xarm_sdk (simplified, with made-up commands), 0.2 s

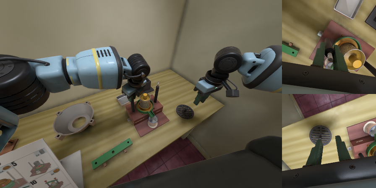R 422 -359 221, 0 1 -100, -19 98 1, 30. L 532 -41 197, 19 14 -97, 59 -81 0, 18. Base. Head -12 45. Camera 186 -17 571, 69 -15 -71, -21 -98 0
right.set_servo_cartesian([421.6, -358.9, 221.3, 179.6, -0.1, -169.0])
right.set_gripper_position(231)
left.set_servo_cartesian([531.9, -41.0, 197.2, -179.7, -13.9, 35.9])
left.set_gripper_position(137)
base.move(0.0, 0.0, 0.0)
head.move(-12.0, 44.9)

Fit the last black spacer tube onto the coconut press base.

right.set_servo_cartesian([421.5, -358.9, 221.4, 179.6, -0.1, -169.0])
left.set_servo_cartesian([531.9, -41.0, 188.2, -179.8, -13.9, 35.9])
left.set_gripper_position(72)
head.move(-11.8, 44.9)
